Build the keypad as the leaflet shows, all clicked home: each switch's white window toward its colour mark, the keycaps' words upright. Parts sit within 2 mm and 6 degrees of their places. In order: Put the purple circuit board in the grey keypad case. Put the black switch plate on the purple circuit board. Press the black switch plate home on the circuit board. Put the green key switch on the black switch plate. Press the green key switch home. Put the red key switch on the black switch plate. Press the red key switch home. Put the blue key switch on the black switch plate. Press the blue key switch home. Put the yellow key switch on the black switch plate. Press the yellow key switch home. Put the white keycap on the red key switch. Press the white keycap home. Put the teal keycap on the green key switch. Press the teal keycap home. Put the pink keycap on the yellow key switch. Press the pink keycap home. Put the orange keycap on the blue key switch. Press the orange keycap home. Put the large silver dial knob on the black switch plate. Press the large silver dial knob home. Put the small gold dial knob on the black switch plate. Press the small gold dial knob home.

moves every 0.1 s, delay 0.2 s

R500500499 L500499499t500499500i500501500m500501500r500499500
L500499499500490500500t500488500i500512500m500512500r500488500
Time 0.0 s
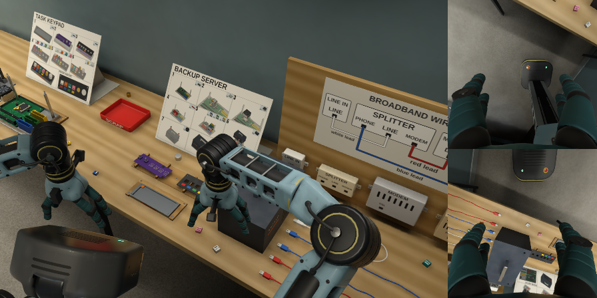C544 R499701399500600500402500518112t519434631i519566631m481566631r481434631e550638342 L416692397500600500598500482111t519566631i519434631m481434631r481566631e348651367

L500500499500473500500
L500500499500459500500t500489500i500511500m500511500r500489500
L500500498500451500500t500489500i500511500m500511500r500489500e501494496
L500499498501449500500t500489500i500511500m500511500r500489500
L501499498501448500500t500489500i500511500m500511500r500489500
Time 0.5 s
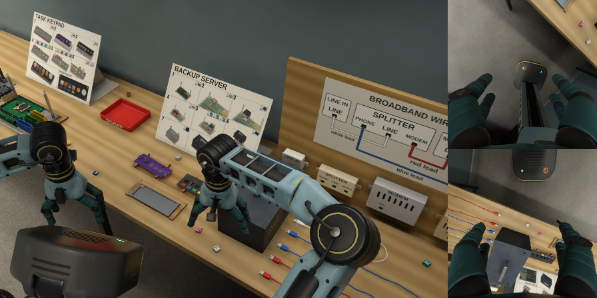C544 R499702399500600500402500518112t519434631i519566631m481566631r481434631e550638342 L416692397500600500599500512091t519554631i519446631m481446631r481554631e348651367

L501499499501448500500t500489500i500511500m500511500r500489500
L501500499500447500500t500489500i500511500m500511500r500489500e502491495
L500500499500447500500t500489500i500511500m500511500r500489500
L500499499500448500500t500488500i500511500m500511500r500489500
L500499499501458500500t500488500i500512500m500512500r500488500
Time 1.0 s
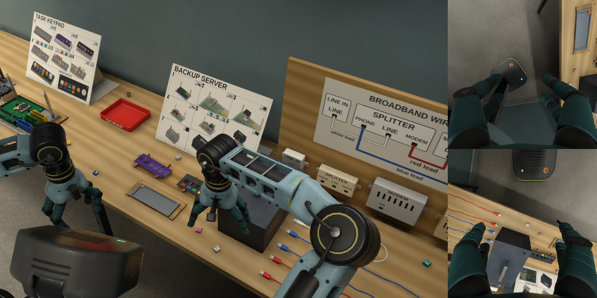C544 R499702399500600500402500518112t519434631i519566631m481566631r481434631e550638342 L416692397500600500564500577059t519536631i519461632m481461632r481539632e348649365

Lt500489500i500512500m500512500r500488500
L500500499500489500500t500494499i500511499m500511499r500489499
Lt500496499i500506499m500506499r500494499
Lt500496499i500505499m500505499r500496499
L500499498t500491498i500511497m500511497r500489497
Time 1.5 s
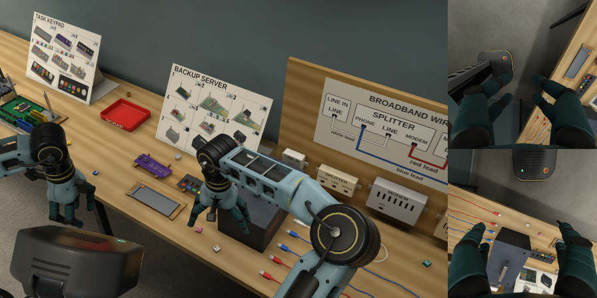C544 R499702399500600500402500518112t519434631i519566631m481566631r481434631e550638342 L416692397500600501525499597028t519521631i519477631m481477631r481523631e348646363

Lt500497500i500506499m500506499r500494499 B501500499
Lt500501500i500500501m500500501r500500501 B505503490
Lt500505501 B514507474
Li500496501m500496501 B524512457
B532515444
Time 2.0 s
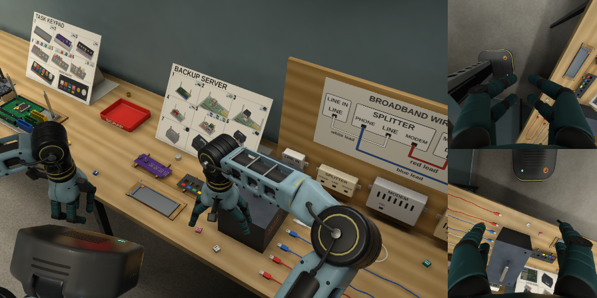C544 R500701399500600500402500519112t519434631i519566631m481566631r481434631e551638342 L417692398500600501526499597016t519516630i519484630m481484630r481516630e348646365

Lr500501500 B537517434
B540518429
L501499498 B539518429
B536516434
B531514444
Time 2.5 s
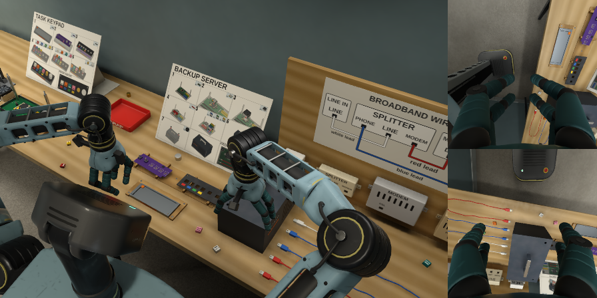C544 R517702406500600500409500540112t519434631i519566631m481566631r481434631e553638339 L436692424500600500547500588023t519520631i519480631m481480631r481520631e360646402

B524511458
R500499497 B514507474
hold
hold
hold
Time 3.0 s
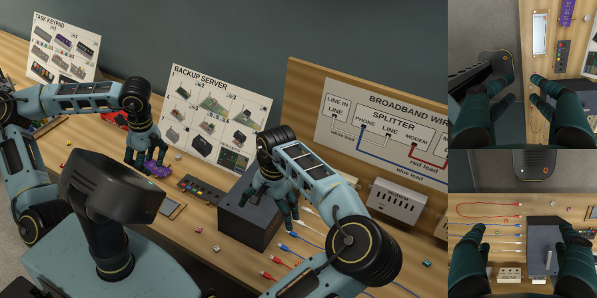C544 R530702407500600499416500554112t519434631i519566631m481566631r481434631e555638335 L453692438500600500560500580023t519520631i519480631m481480631r481520631e376646431

hold
hold
hold
hold
hold
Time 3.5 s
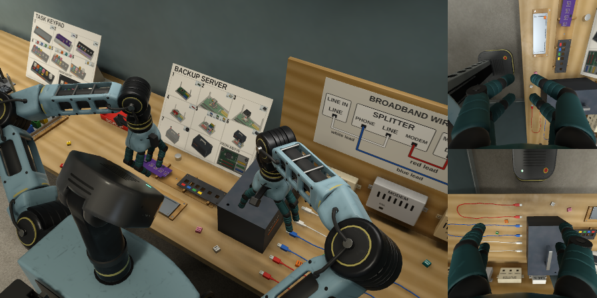C544 R529701406500600500416500554112t519434631i519566631m481566631r481434631e555638335 L452692437500600500560499580023t519520631i519480631m481480631r481520631e376646432

L496508509
L492517523
L488529539
L484536549
L482541555
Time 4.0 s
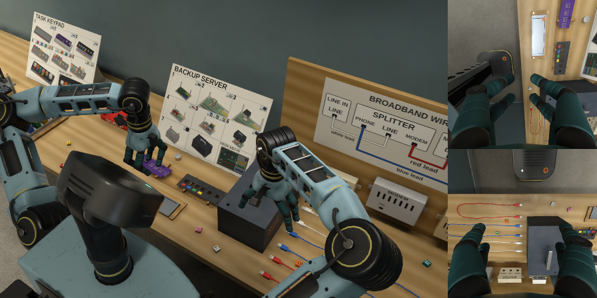C544 R529701406500600500416500554112t519434631i519566631m481566631r481434631e555638335 L451694439500600500560499580023t519520631i519480631m481480631r481520631e375648432

L480543557
L480545558
L480545559e499527510
L480545559e502527511
L480545560
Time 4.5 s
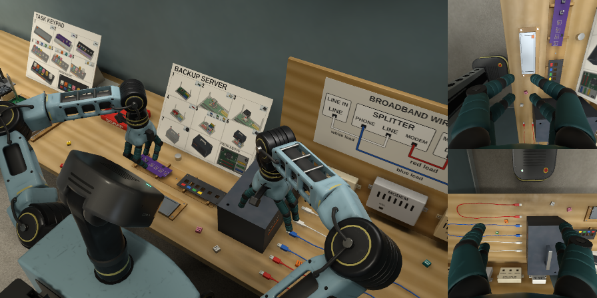C544 R529701406500600500416500554112t519434631i519566631m481566631r481434631e555638335 L444710462501600499560500580023t519520631i519480631m481480631r481520631e372658436

L480545560502500500500
L480545559
L480544558
L481543557
L483540554
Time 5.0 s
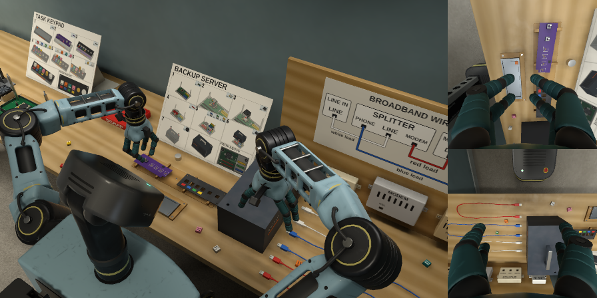C544 R529701406500600500416500554112t519434631i519566631m481566631r481434631e555638335 L435731489500600499560501580023t519520631i519480631m481480631r481520631e375667440

L485536548
L487531540
L489527532
L492522522
L496518514
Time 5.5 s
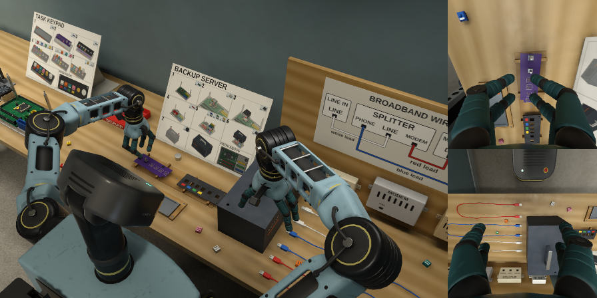C544 R529702407500600500416500554112t519434631i519566631m481566631r481434631e555638334 L429747509501600499560501580023t519520631i519480631m481480631r481520631e387674446

L498511507
hold
hold
hold
hold
